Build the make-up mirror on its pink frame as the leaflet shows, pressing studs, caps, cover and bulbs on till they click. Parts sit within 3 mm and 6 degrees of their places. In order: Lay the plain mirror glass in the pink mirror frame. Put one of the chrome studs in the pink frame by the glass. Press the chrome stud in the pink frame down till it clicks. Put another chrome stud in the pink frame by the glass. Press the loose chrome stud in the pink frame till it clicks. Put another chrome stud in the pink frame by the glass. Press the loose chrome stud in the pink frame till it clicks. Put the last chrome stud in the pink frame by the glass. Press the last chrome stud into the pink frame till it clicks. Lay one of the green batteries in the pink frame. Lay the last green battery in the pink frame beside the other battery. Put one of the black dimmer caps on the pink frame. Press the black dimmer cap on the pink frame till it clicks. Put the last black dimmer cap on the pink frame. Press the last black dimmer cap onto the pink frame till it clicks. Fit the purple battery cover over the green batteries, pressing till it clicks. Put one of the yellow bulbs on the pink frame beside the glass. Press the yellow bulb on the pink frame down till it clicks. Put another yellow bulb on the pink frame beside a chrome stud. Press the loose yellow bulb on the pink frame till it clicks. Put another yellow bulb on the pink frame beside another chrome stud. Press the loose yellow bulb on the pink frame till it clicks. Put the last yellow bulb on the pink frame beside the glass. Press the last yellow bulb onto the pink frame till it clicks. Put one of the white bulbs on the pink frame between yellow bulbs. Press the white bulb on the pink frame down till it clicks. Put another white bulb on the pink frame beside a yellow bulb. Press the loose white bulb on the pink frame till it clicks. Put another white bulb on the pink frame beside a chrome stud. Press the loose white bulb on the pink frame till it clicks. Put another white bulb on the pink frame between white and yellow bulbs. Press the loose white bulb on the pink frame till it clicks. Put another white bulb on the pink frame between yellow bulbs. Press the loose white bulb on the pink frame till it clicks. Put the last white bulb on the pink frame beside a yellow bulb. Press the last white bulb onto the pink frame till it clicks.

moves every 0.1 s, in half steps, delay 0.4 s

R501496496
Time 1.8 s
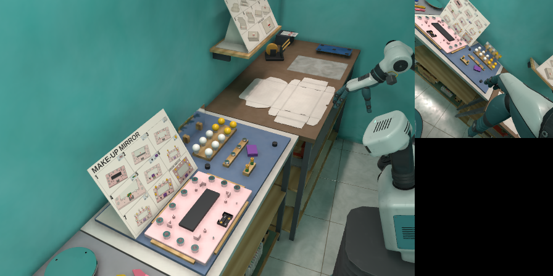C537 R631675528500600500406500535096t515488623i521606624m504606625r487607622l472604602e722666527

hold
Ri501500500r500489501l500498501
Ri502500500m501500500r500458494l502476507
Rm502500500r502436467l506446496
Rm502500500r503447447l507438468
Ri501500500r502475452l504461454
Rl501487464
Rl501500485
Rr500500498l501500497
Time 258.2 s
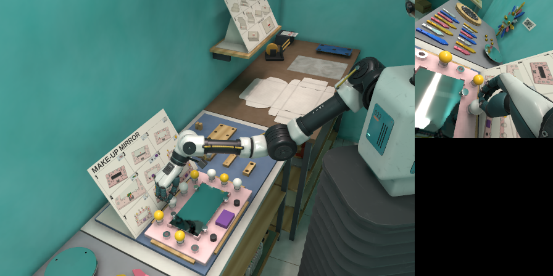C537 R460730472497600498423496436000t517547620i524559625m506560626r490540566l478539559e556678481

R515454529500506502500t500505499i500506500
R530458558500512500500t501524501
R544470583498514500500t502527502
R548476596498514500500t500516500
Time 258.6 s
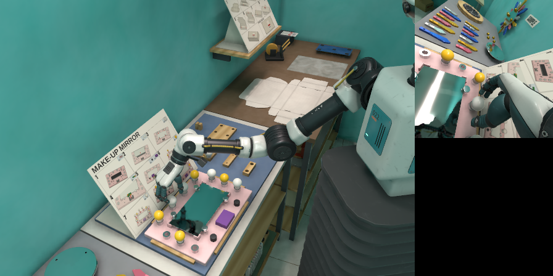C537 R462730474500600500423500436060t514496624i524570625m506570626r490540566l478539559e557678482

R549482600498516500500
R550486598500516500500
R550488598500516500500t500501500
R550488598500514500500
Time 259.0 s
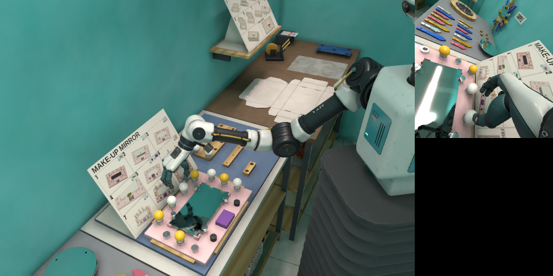C537 R468723487499600499418499442046t516514625i524575625m506574626r490540566l478539559e563683491

R549490600500514498500
R547490600500516498500
R543494603500518500500
R538498604500518500500
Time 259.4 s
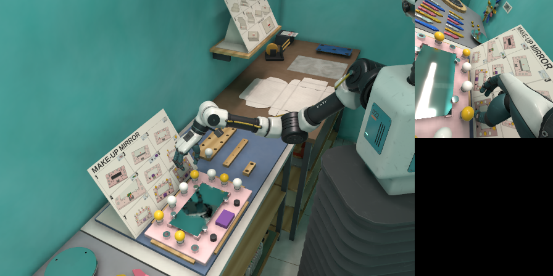C537 R478720508499600499412499452041t515518625i524575625m506574626r490540566l478539559e575684510

R526506604500518500500
R506516603502520500500
R485528595502520500500
R467534573502518500500
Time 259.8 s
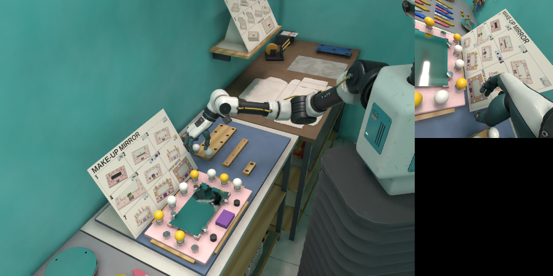C537 R487719530500600499407499462041t515519625i524575625m506574626r490540566l478539559e587677529

R463534550502516498500
R470526529502512498500
R483514513502506500500
R493502503
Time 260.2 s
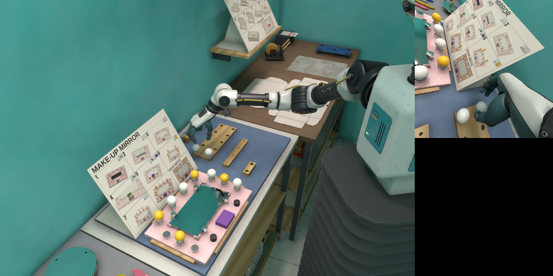C537 R487724551499600499403499476041t515519625i524575625m506574626r490540566l478539559e588671536

hold
R503496496
hold
hold
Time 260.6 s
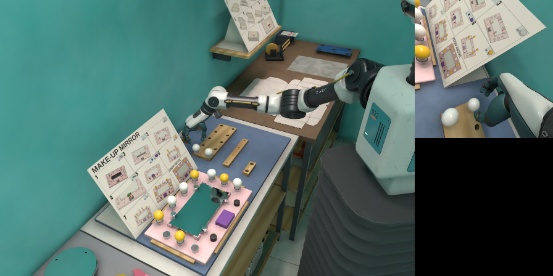C537 R482729557500600500402500483041t515519625i524575625m506574626r490540566l478539559e578671530

hold
R501496496
hold
R501494496
hold
